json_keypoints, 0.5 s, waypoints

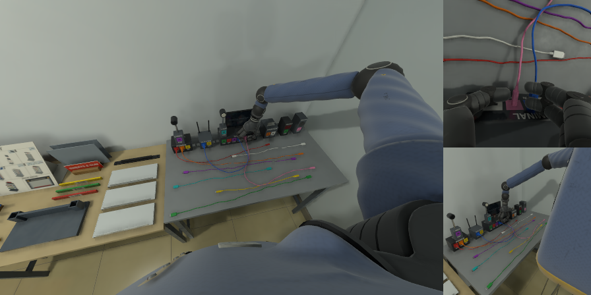R 801 -341 835, -3 20 -98, -8 98 20, 24, tips 0 -23 158, 15 22 160, -15 25 160. Base. Head -12 50. Camera 133 -24 1623, 62 -13 -77, -21 -98 0
{"arm": {"points": [804.8, -365.6, 952.0, 803.0, -362.8, 830.0, 799.5, -319.8, 839.0], "thumb": [0.0, -23.0, 158.4], "index": [15.2, 21.7, 160.1], "middle": [-15.2, 25.4, 160.3]}, "base": [0.0, 0.0, 0.000], "head": [-0.210, 0.874]}

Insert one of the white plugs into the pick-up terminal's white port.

{"arm": {"points": [744.7, -332.6, 986.3, 747.4, -343.0, 864.9, 734.3, -302.8, 868.6], "thumb": [0.0, -23.5, 158.0], "index": [15.2, 21.6, 160.2], "middle": [-15.2, 22.4, 160.3]}, "base": [0.2, 0.0, 0.001]}
